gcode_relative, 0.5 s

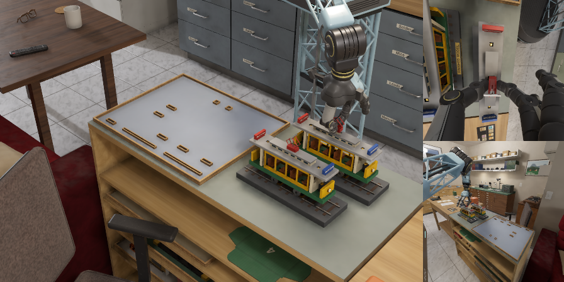R 554 664 1043, -16 -12 -98, -96 -20 18, 10, tips 0 -20 175, 30 96 176, 0 13 178, -30 96 176. Camera 1610 1631 1957, -45 -69 -57, -83 56 -2

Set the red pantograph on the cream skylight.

G91 G1 X-0.5 Y1.1 Z-7.2 A5.5 B-5.8 C-0.3 S0.0
